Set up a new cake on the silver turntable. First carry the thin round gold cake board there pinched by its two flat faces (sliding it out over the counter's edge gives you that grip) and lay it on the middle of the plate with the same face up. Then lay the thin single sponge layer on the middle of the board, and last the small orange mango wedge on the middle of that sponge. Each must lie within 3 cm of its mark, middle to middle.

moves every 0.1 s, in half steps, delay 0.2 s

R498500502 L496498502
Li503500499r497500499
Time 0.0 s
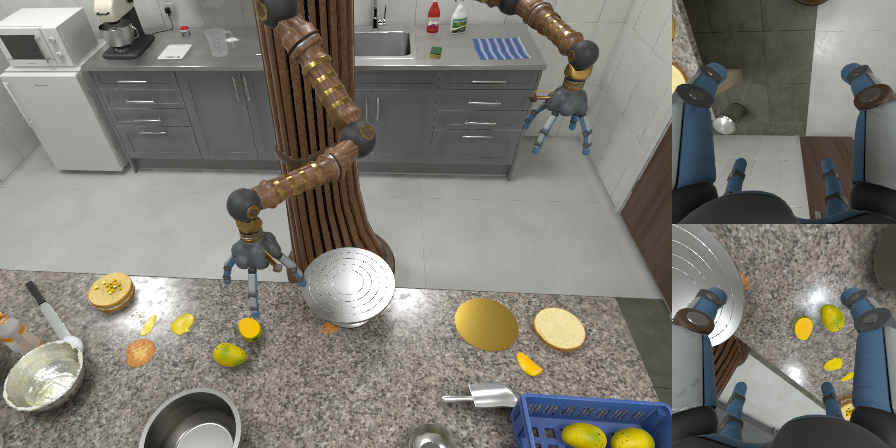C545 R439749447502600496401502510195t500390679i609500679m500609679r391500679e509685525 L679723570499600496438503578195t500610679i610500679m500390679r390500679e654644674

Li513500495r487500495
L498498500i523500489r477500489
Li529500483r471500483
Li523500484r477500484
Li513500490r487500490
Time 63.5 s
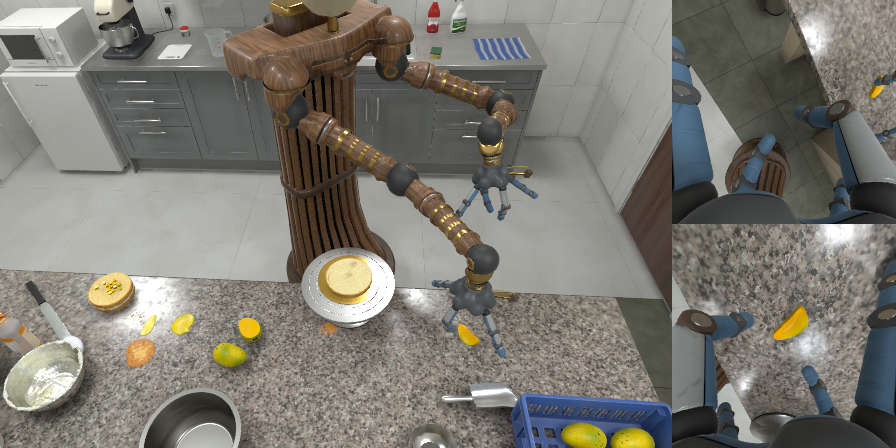C545 R588797441500600500414500450101t500433679i646500657m500554679r354500657e545734537 L626765526517594469520466408046t500533679i646500658m500467679r354500658e651729640

Rt500512500m500489486
Rt500512496m500496493
Rt500512491m500496494
Rt500511489
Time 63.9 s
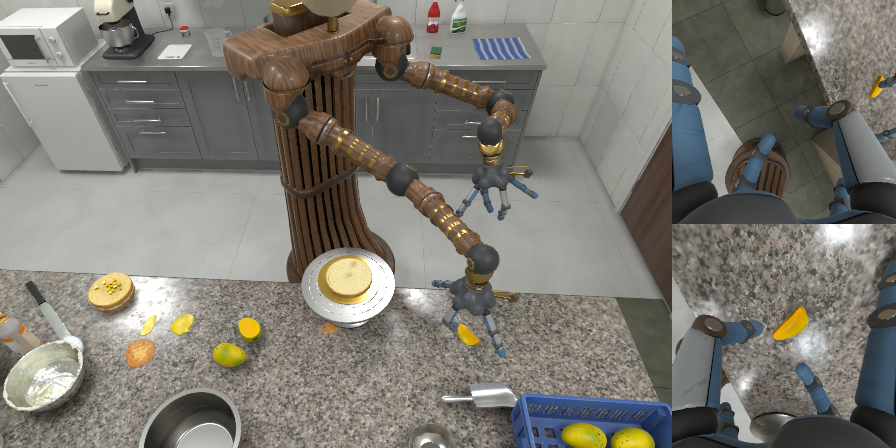C545 R588797441500600500413500450069t500449679i646500657m500537669r354500657e545734537 L626765526517594469520466408046t500533679i646500658m500467679r354500658e651729640

hold
Rt500504494
Rt500502496
R498502500t500502496
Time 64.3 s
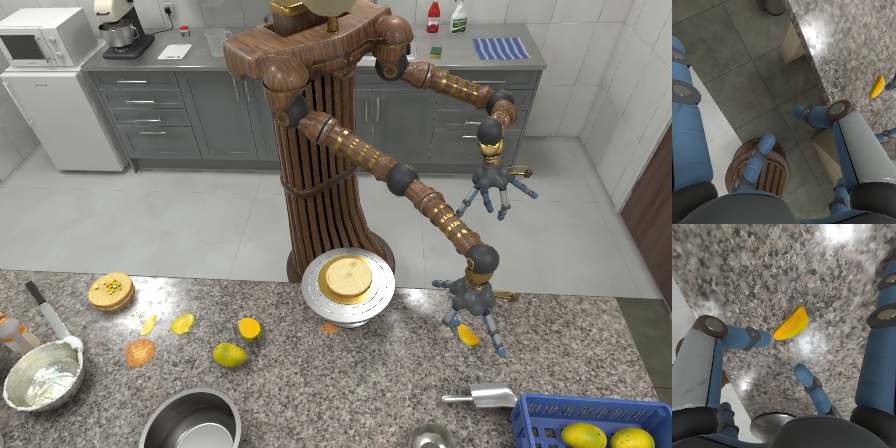C545 R588797441500600500413500450051t500463668i646500657m500534663r354500657e545734537 L626765526517594469520466408046t500533679i646500658m500467679r354500658e651729640

R502510496t500502501i499500501m500496498r501500500
R505520490t500498503i499500500m500499500r501500500
R507530484t500501499r499500499
R507534484500502500500i501500499
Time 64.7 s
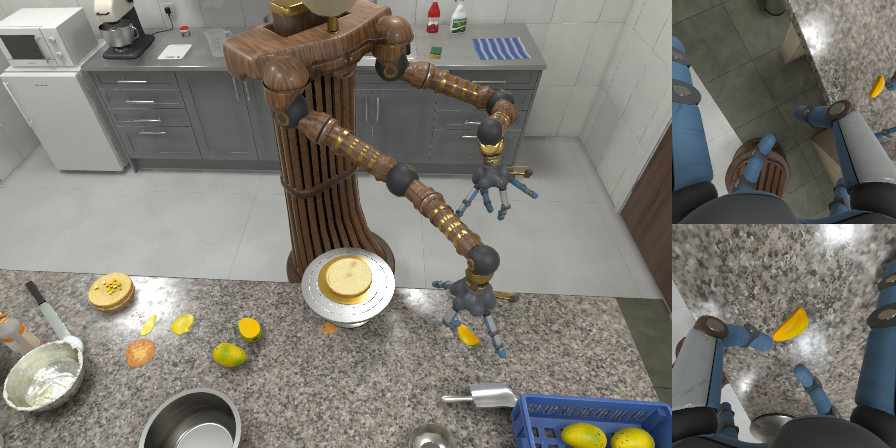C545 R588798440499600500413500450047t500466664i646500657m500533663r355500658e545734536 L626765526517594469520466408046t500533679i646500658m500467679r354500658e651729640

R505534486i503500497m500501500r499500500
R504532492i503500497
R500526500i505500496
R496520502
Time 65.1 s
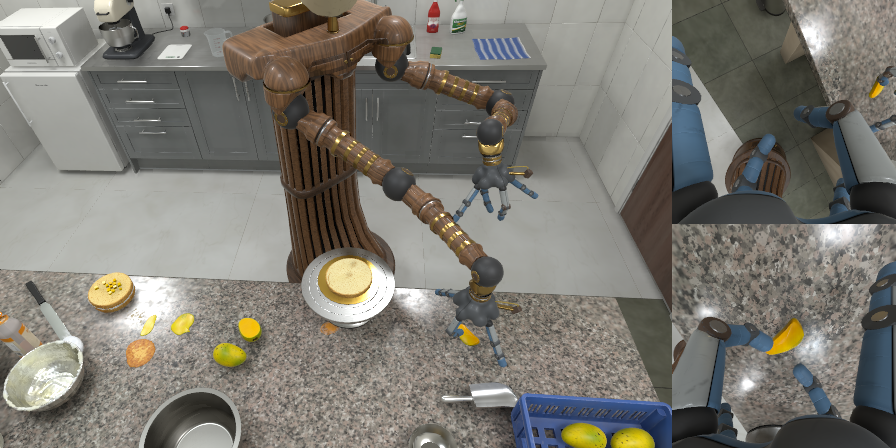C545 R590806437499600501413499451046t500467663i642500661m500533663r353500657e541732529 L626765525517594469520466408046t500533679i646500658m500467679r354500658e651729640

R496514502i505500496
R496506502
hold
hold
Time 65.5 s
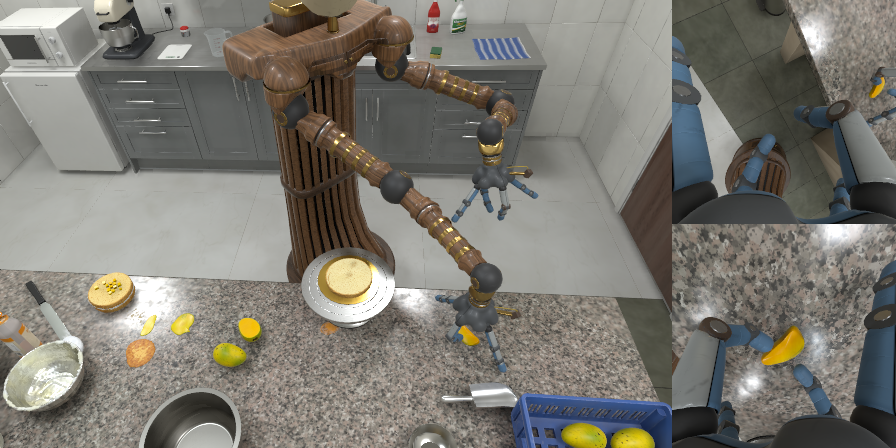C545 R591811436499600501413499451046t500467663i645500659m500533663r355500659e539733527 L626765526517594469520466408046t500533679i646500658m500467679r354500658e651729640

hold
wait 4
R496502502
R494508502
R494514502
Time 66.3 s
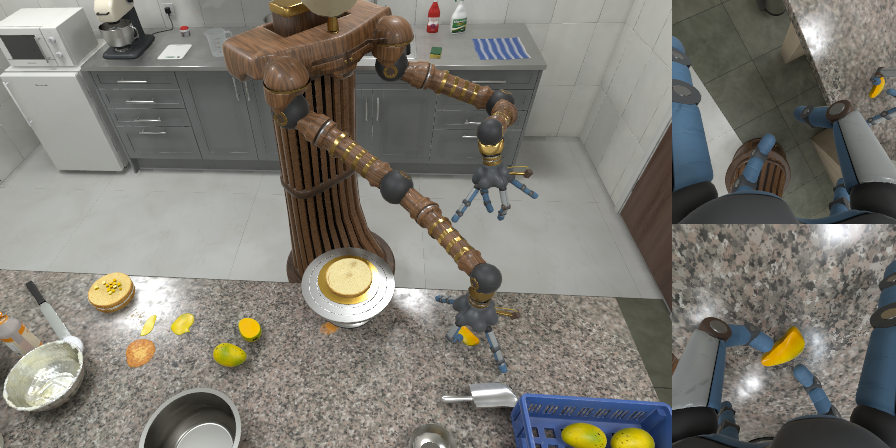C545 R591811436499600500413500451046t500467663i646500657m500533663r355500659e539734528 L626765526517594469520466408046t500533679i646500658m500467679r354500658e651729640

R496518500
R496516500
R496510502
hold
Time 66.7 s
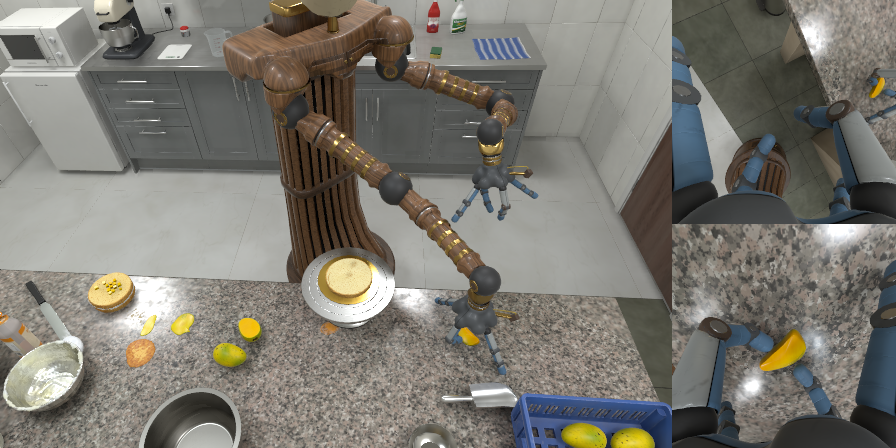C545 R591815436499600500413499451046t500467663i646500657m500533663r355500659e538735527 L626765526517594469520466408046t500533679i646500658m500467679r354500658e651729640

hold
Rt500504500m500495500
hold
hold
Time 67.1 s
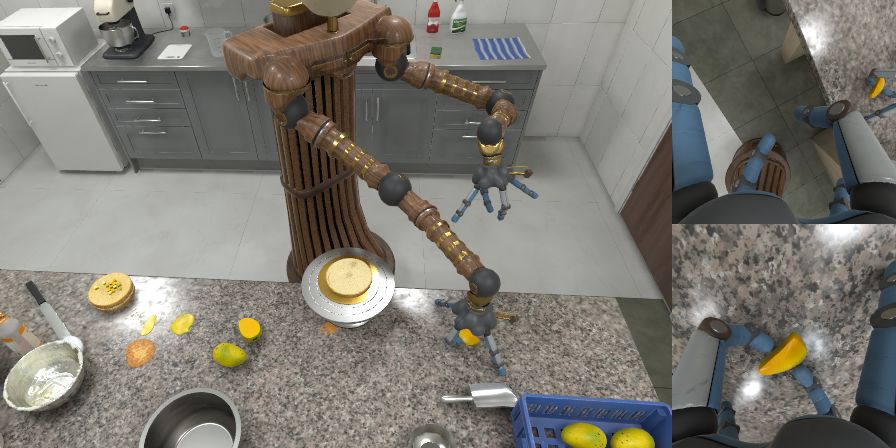C545 R591816436499600500413500451046t500467662i646500657m500533663r355500659e538735526 L626765526517594469520466408046t500533679i646500658m500467679r354500658e651729640

Rt500504500m500495500
Rt500505501
Rm500495501
Rt500504500m500495500
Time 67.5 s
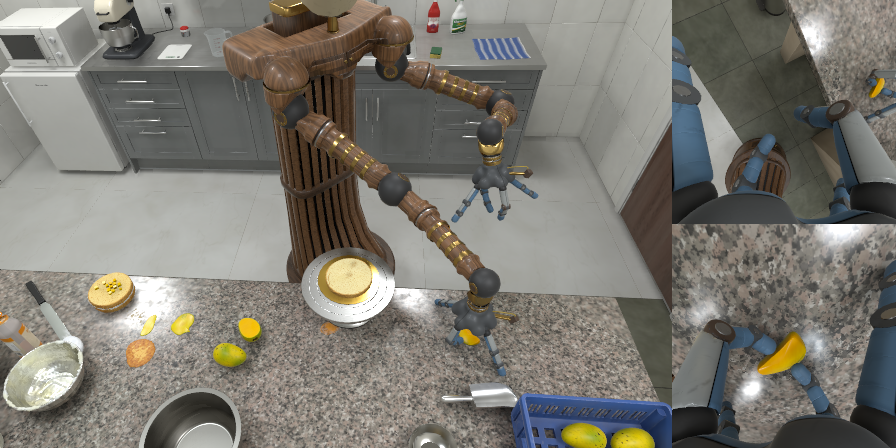C545 R591816436499600500413500451035t500473662i646500657m500527663r355500659e538735526 L626765526517594469520466408046t500533679i646500658m500467679r354500658e651729640

Rt500505500m500494500
Rt500506499m500494499
R496502502t500502498i499500501m500496497r499500499
Rt500504496i495500504m500492495r503500502
